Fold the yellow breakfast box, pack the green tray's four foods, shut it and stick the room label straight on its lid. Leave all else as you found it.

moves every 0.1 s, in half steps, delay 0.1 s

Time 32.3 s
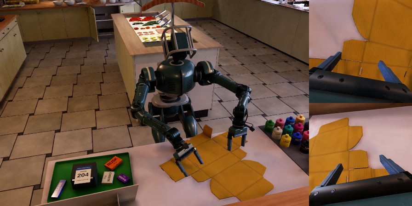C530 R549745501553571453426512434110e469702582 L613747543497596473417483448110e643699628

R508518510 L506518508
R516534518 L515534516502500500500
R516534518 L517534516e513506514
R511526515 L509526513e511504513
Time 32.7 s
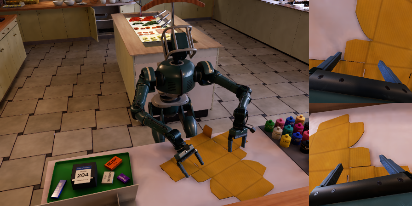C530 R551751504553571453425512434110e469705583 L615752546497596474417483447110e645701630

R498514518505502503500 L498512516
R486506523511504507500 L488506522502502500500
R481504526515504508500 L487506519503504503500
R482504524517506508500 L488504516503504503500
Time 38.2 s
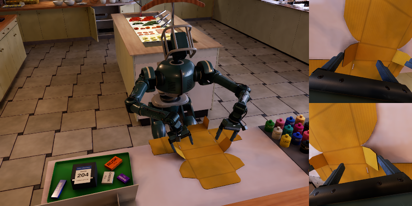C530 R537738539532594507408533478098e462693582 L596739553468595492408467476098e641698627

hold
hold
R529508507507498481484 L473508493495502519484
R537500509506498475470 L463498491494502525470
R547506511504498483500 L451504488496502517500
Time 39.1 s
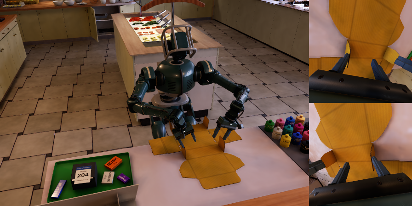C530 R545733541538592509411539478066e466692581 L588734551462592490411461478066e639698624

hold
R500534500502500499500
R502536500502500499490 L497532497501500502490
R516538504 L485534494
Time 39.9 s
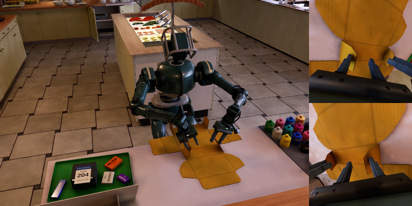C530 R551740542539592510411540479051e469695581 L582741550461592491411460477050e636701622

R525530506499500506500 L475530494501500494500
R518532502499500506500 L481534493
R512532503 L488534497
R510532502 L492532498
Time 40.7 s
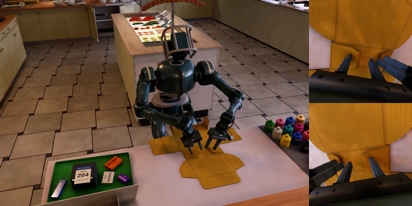C530 R557750544536593509410537478050e475700581 L576751548463593491410462477050e630705620

R469444492499500506500 L531444508501500494500
R475452494 L525452506
L508484502500500498500
hold
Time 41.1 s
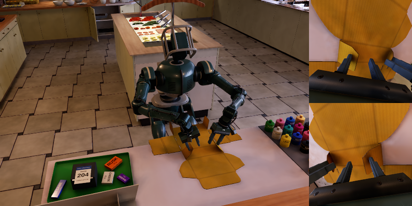C530 R553742543534594508409535478050e472695581 L580743550466594492409465477050e633700621

L498500500
hold
R500500500
R500494500e502490500 L500494500e500492500
R500480500e502478500 L500480500e500478500
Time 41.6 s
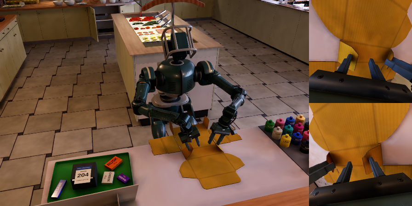C530 R553742543534594508409535478050e472695581 L580743549467594492409466477050e633700621

R500466500e502464500 L500466500e500464498
R500456500e502456499 L500456500e500458498
R500448500e502454499 L500448500e500454498
R500448500e502456500 L500450500e500454500
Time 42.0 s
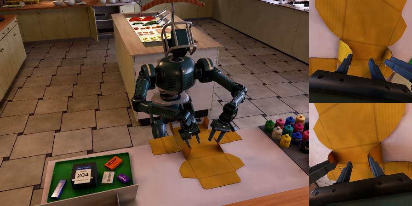C530 R553735543534594508409535478050e472688581 L580736549467594492409466477050e633693620

R500452500e502456500 L500454500e500456500
R500456500e502454500 L500456500e500456500
R500456500e502454500 L500456500e500454500
R500456500e502454500 L500456500e500454500
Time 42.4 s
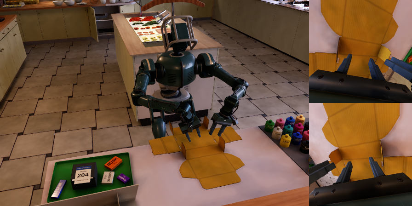C530 R553723543534594508409535478050e472675581 L580724549467594492409466477050e633680620

R500458500e502454500 L500456500e500456500
R500456500e502454500 L500456500e500456500
R500460500e500456500 L500460500e500456500
R500472500e500464500 L500472500e500464500
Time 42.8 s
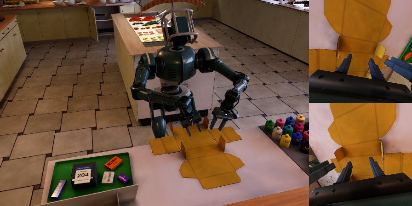C530 R553714543534594508409535478050e472668581 L580715549467594492409466477050e633673620

R500488500 L500486500e500480500
hold
L500500500
hold
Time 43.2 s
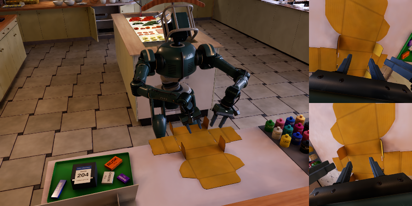C530 R553711543534594508409535478050e472663581 L580712549467594492409466477050e633668621

hold
R480530522497500512540 L493508519497514495530
R459562543495500521540 L486518540495530488500
R449578556494500525540 L482522549493536486500
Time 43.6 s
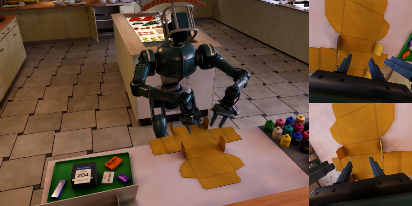C530 R551713544531595507408532478052e471664581 L580712551468594492408467481055e633669621

R450576554494500525539 L480520547493536488500
R452576554496500526500 L482522547493536488500
R454578553496500526500 L483522545493536488500
R458580547494498523500e495520505 L481520545493536488500
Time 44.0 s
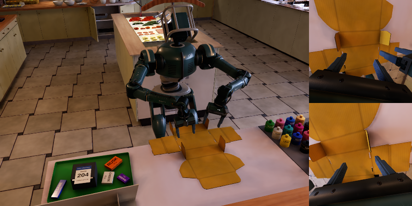C530 R541730556513599503404513477088e464668582 L576717561475597494403476508080e636671623

R463582540495498519500e499518504 L483520545493536488500
R475578527497500514500e505528505 L482520547495536486500
R486572513e509534506 L483520545495536486500
R495558503500500502500 L481520545493536488500
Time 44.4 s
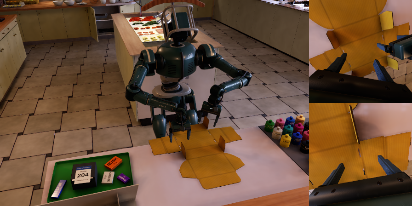C530 R533749565498600499403497476100e464675584 L572722572484599495408487538080e637672624

R500542500 L483522545493536488500
R500522500 L483522545493536488500
R498520501 L481522543495536488500
R498518501501500504500 L482522541495534488500
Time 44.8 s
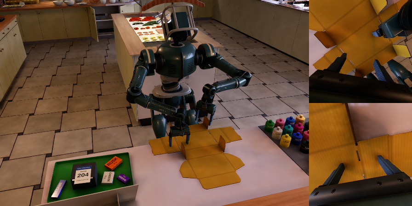C530 R533754565499600499403499476099e465677585 L568725581491599492420497559080e637672625

L481520543493534488500e495498495
L483520543493536488500e490494491
L484520541493536486500
L482520541493536488500
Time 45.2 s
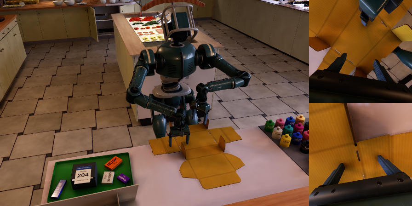C530 R533754565500600500403500476099e464677585 L564730591497599489438507578080e636672624

L481520543495536488500
L481522543493534488500
L481528543489532487500
L483540545483526486500
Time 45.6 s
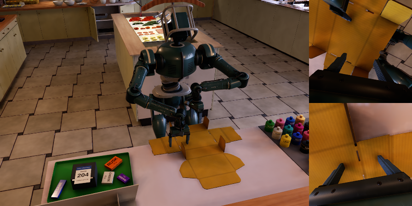C530 R533754565500600500403500476099e464677585 L560734600503598483462517591080e633674622

L487552546475518486500
L490566534470510489500
L495578521471502491500
L499578506479500495500
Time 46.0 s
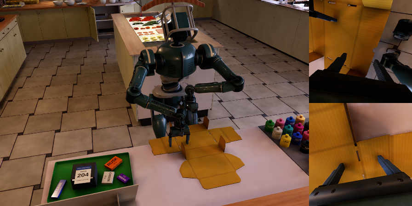C530 R533754565500600500403500476099e464677585 L557745609509593465478536591080e626680620

L501566496486500497500
L503538495e491514502
hold
L501500496
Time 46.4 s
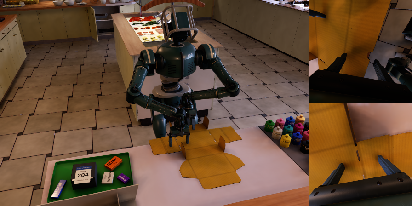C530 R533754565500600500403500476099e464677585 L557758610512588455479547586080e622688621

hold
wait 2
L500502498
hold
hold
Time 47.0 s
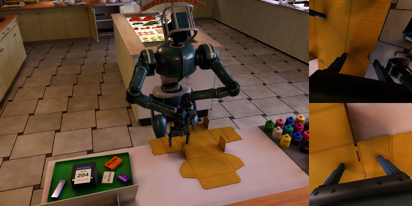C530 R533754565500600500403500476099e464677585 L557758610512588455479547586080e622688621

L500500498
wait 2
L504502483
L508498467498500501500
L507476471
L504454484502500500500
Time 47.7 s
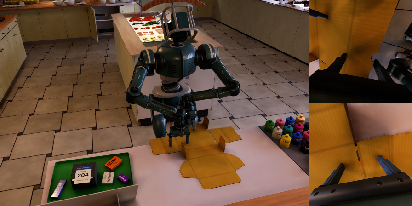C530 R533754565500600500403500476099e464677585 L558758606511588454479547585080e623687621

L504444483504500501500
L507446473508500502500
L507450463516500504500
L509458455523500508500e523450497
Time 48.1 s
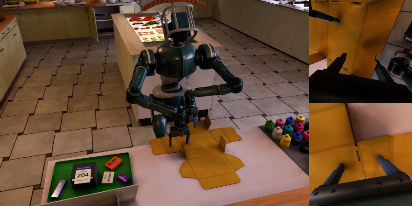C530 R533754564500600499403500476099e464677585 L559748603511590457479544587081e626681620

L510466451527498509500e523456499
L512474451531498508500
L512494451531498508500
L509514453531500510500
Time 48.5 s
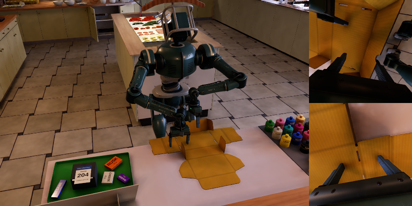C530 R533754564500600499403500476099e464677585 L561741595506597476477525594081e630672620

L508536467527500509500
L504550484523498508500
L502554492519498505500
L501554494516500504500
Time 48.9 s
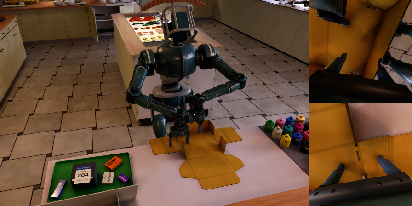C530 R533754564500600499403500476100e464677585 L562748588500600498476502597081e628677620

L501548494512500503500
L503538497508500502500
L500522498504500501500
hold
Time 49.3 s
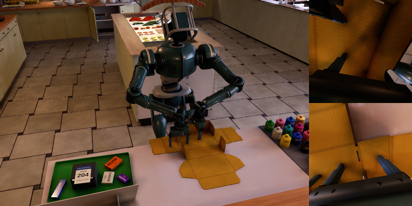C530 R533754564500600499403500476100e464677585 L562755588499600505476495597080e627680620

hold
R497498503
R496474499501500506460
R498442483501500502460 L502516500506500501500
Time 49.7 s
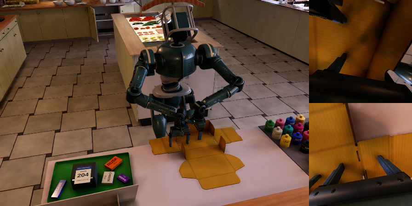C530 R533754565499600499403499476100e464677585 L562755588499600504476496597080e627680620

R499422463500502498460
R505438439500502498460e511466490
R512464418500502498464e531478489
R517488414e548488489
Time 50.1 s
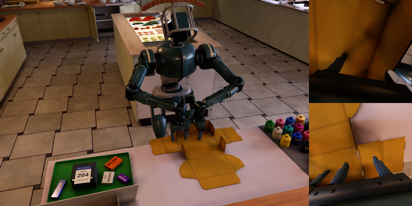C530 R532741558499600499403499477067e464671583 L562755588499600504476496597080e627680620

R516500417
R515506432
R511506447
R505506470500500502500
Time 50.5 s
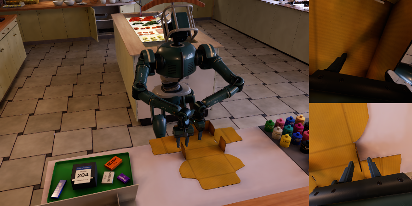C530 R536739541500600500403500478040e475670581 L562755588499600504476496597080e627680620

R503504488
hold
R500502498500500500460
hold
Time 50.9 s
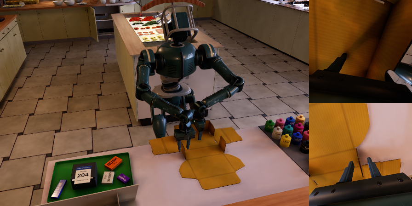C530 R537740537499600500403499478040e479670581 L562755588499600504476496597080e627680620

hold
hold
hold
hold
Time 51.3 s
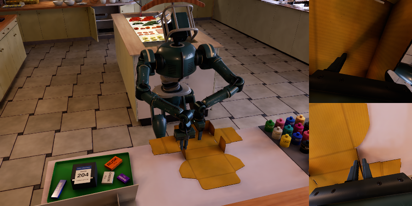C530 R537740537499600500403499478008e478670581 L562755588499600504476496597080e627680620

hold
hold
hold
hold
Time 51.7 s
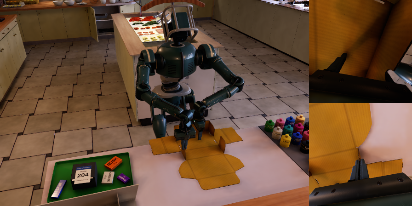C530 R538740537501600500403501478002e478671581 L562755587499600504476496597080e626680620

R489494518499500504507
R487486538
R485484554
R484490556503498503507
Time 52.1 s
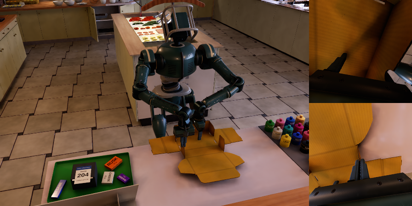C530 R536737543501600498402500479003e472669581 L562755587498600504477496597080e627680620

R486500558
R485508560505498503500
R485518560e476502504
R486526558e476506506
